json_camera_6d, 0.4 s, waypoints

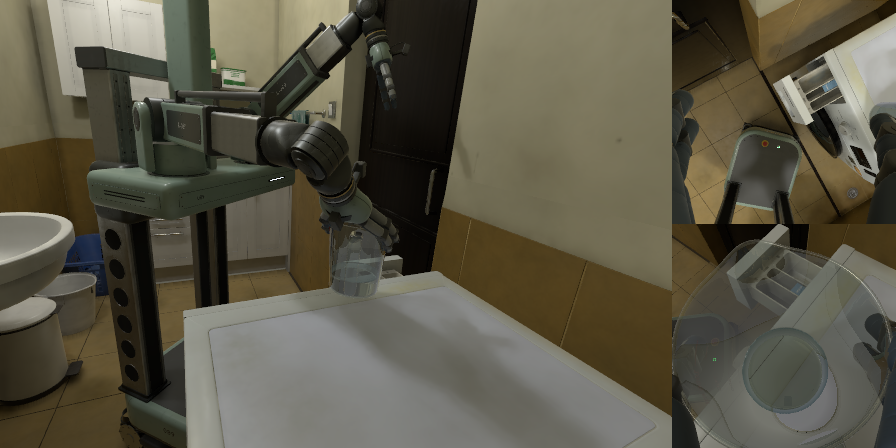R 45 21 642, 27 48 83, 90 19 -40, 115, tips 0 -68 147, 12 68 148, -12 61 147. L 156 -351 927, 26 96 13, -13 17 -98, 126, tips 0 75 145, 12 -74 147, -12 -74 147. Camera 350, 7 -95 -29
{"right": {"position": [0.045, 0.021, 0.642], "rotation": [0.350, -0.855, 0.383, 0.896, 0.186, -0.403], "gripper": 0.115, "thumb": [0.000, -0.068, 0.147], "index": [0.012, 0.068, 0.148], "middle": [-0.012, 0.061, 0.147]}, "left": {"position": [0.156, -0.351, 0.927], "rotation": [0.956, -0.240, -0.166, -0.126, 0.171, -0.977], "gripper": 0.126, "thumb": [0.000, 0.075, 0.145], "index": [0.012, -0.074, 0.147], "middle": [-0.012, -0.074, 0.147]}}

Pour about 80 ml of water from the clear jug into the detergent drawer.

{"right": {"position": [0.052, 0.006, 0.666], "rotation": [0.443, -0.779, 0.443, 0.833, 0.175, -0.524], "gripper": 0.100, "thumb": [0.000, -0.052, 0.151], "index": [0.012, 0.052, 0.153], "middle": [-0.012, 0.034, 0.148]}, "left": {"position": [0.156, -0.351, 0.928], "rotation": [0.956, -0.240, -0.166, -0.126, 0.170, -0.977], "gripper": 0.126, "thumb": [0.000, 0.075, 0.145], "index": [0.012, -0.074, 0.147], "middle": [-0.012, -0.074, 0.147]}}
